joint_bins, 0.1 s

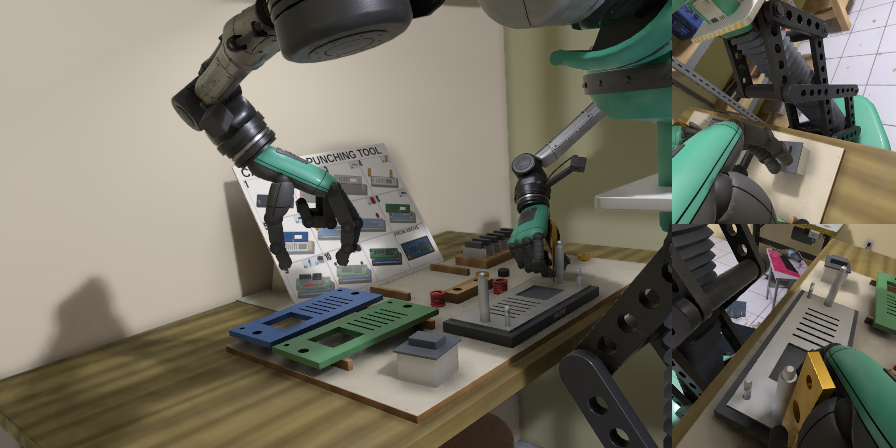R joints 78 56 -119 95 131 -56 -75, 284 -192 844, -42 -4 -91, -10 100 0, 16, tips 17 25 107, 17 68 108, 6 43 74, -10 40 66, -22 39 60. L joints 60 83 -71 104 118 -93 -111, 310 350 1004, 0 0 -100, 64 77 0, 52, tips 15 -13 124, 24 -81 126, 6 -81 125, -10 -40 66, -21 -39 59. Torso joints 361. Base. Camera -255 831 1178, 72 -67 -18, -69 -72 -9

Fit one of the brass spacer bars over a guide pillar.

128 125 129 125 127 123 124 55 128 127 128 128 129 128 128 128 128 128 128 128 128 128 128 128 128 128 128 128 128 128 140 128 128 128 128 128 128 128 128 128 128 128 128 128 128 128 128 128 128 128
